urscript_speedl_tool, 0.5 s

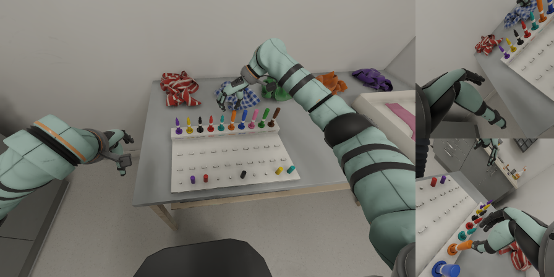R 88 386 449, 1 100 0, -100 1 -9, 32, tips 13 16 105, 20 60 105, 6 60 105. L -210 363 223, 0 100 -1, 13 -1 -99, 81, tips 13 10 103, 18 -89 104, 3 -90 105. Base. Camera 539, 2 79 61, 100 -2 0

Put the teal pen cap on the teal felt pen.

speedl(in_tool([0.137, -0.119, 0.009, 0.00, 0.00, 0.00]), a=5) # right
rq_move(160) # right
set_thumb([0.000, 0.006, 0.000]) # right
set_index([0.000, 0.000, 0.000]) # right
set_middle([0.000, 0.000, 0.000]) # right
speedl(in_tool([0.000, 0.003, -0.001, 0.00, 0.00, 0.00]), a=5) # left
rq_move(0) # left
set_thumb([0.000, 0.000, 0.000]) # left
set_index([0.000, 0.000, 0.000]) # left
set_middle([0.000, 0.000, 0.000]) # left
set_base([0.000, 0.000, 0.000])
